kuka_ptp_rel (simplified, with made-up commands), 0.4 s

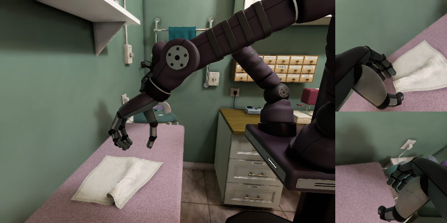R joints -8 37 16 86 -65 67 98, 711 -144 1059, -2 9 -100, 66 -75 -8, 53, tips 15 8 139, 21 76 141, 4 76 141, -12 77 136, -27 79 121. L joints 4 17 2 101 -26 25 8, 652 312 1042, 0 -4 -100, -100 7 -1, 42, tips 15 -13 140, 21 -70 141, 4 -70 140, -12 -71 136, -27 -74 121. Torso joints 517. Camera 538 745 1264, 8 -95 -29, -100 -8 1

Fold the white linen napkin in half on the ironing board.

R: PTP_REL {A1 -1.89, A2 2.89, A3 3.15, A4 3.33, A5 -5.84, A6 -7.71, A7 -3.65}
L: PTP_REL {A1 4.89, A2 5.24, A3 3.11, A4 -4.56, A5 2.95, A6 -1.32, A7 -5.92}
L: GRIP(42.6)
